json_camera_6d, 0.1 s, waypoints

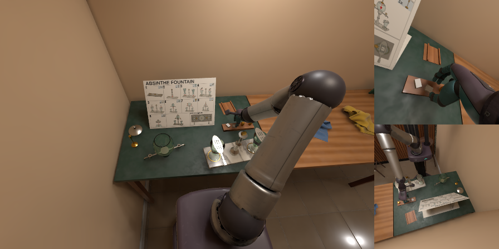R 305 -12 931, 0 61 80, 20 -78 59, 29, tips 15 25 124, 24 69 126, 6 69 126, -10 40 66, -21 39 59. Base. Camera 795, 0 -61 -79
{"arm": {"position": [0.305, -0.012, 0.931], "rotation": [-0.979, -0.160, 0.124, 0.202, -0.779, 0.593], "gripper": 0.029, "thumb": [0.015, 0.025, 0.124], "index": [0.024, 0.069, 0.126], "middle": [0.006, 0.069, 0.126], "ring": [-0.010, 0.040, 0.066], "little": [-0.021, 0.039, 0.059]}, "base": [0.000, 0.000, 0.000]}

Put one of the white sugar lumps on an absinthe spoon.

{"arm": {"position": [0.305, -0.011, 0.932], "rotation": [-0.979, -0.163, 0.124, 0.204, -0.779, 0.592], "gripper": 0.029, "thumb": [0.015, 0.025, 0.125], "index": [0.024, 0.069, 0.126], "middle": [0.006, 0.069, 0.126], "ring": [-0.010, 0.040, 0.067], "little": [-0.021, 0.039, 0.059]}, "base": [0.000, 0.000, 0.000]}
